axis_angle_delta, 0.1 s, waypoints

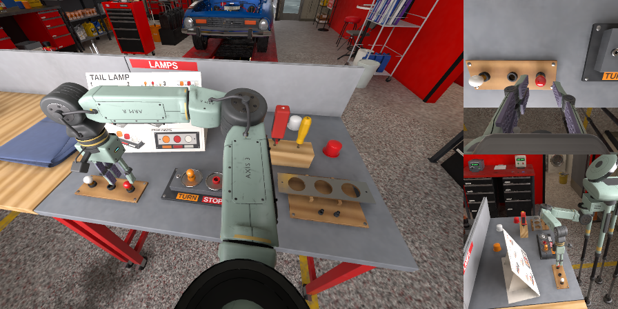R 525 388 79, 0 0 -100, -1 -100 0, 45. Base. Head 8 45. Camera 237 11 512, 70 9 -71, 13 -99 0

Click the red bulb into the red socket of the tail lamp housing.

position: 0.0 0.0 -0.4; rotation: 0.17 0.11 0.98 0.8; gripper: 3.1
base: 0.0 0.0 0.0
head: 0.7 -0.2
